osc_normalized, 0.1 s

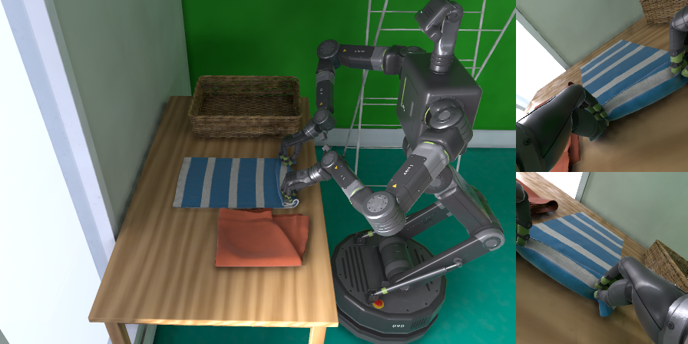R 474 -83 30, 18 15 -97, 98 4 19, 0, tips 14 37 126, 20 53 126, 4 51 126, -13 47 122, -27 49 110. L 469 101 30, 18 -15 -97, -98 4 -19, 1, tips 12 -37 124, 17 -53 125, 3 -53 126, -12 -47 122, -28 -49 110. Base. Camera 563 1306 1080, 2 -78 -62, -100 -2 0

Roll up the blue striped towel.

[0.010, 0.000, 0.022, -0.013, 0.069, 0.000, 1.00, 0.000, 0.000, 0.000, 0.000, 0.000, 0.000, 0.000, 0.000, 0.000, 0.000, 0.000, 0.000, 0.000, 0.000, 0.000, 0.016, -0.004, 0.027, -0.008, 0.068, -0.004, 1.00, 0.000, 0.000, 0.000, 0.000, 0.000, 0.000, 0.000, 0.000, 0.000, 0.000, 0.000, 0.000, 0.000, 0.000, 0.000, 0.000, 0.000, 0.000]
